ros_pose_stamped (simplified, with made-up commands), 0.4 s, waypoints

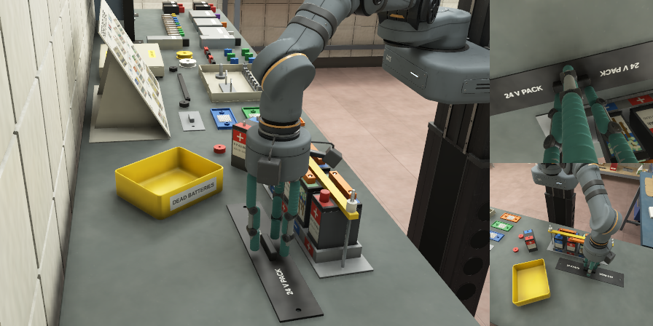R 552 423 26, 0 0 -100, 55 -84 0, 42. Camera 779 1178 561, -20 -87 -45, -98 21 4
pose: {position: {x: 0.5519, y: 0.4232, z: 0.0263}, orientation: {x: 0.958, y: 0.286, z: -0.003, w: 0.001}}
gripper: {position: 0.0423}

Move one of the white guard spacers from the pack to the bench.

pose: {position: {x: 0.5268, y: 0.4376, z: 0.1273}, orientation: {x: 0.958, y: 0.287, z: -0.003, w: 0.002}}
gripper: {position: 0.0323}
